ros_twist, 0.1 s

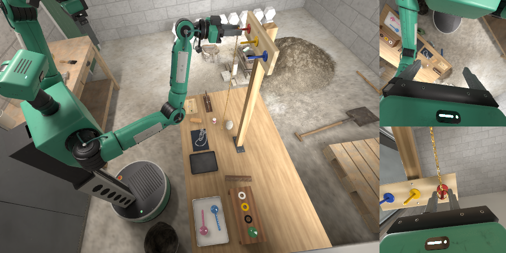R 800 -366 1562, 81 -56 -18, 57 82 -1, 27. L 347 -34 1631, 0 0 -100, 0 100 0, 110. Camera 234 -788 1939, 30 47 -83, 75 -66 -11

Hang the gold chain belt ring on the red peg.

right_twist: {linear: {x: 0.026, y: -0.026, z: -0.024}, angular: {x: 0.00, y: 0.00, z: 0.00}}
right_gripper: {position: 0.000}
left_twist: {linear: {x: 0.000, y: 0.000, z: 0.000}, angular: {x: 0.00, y: 0.00, z: 0.00}}
left_gripper: {position: 0.110}
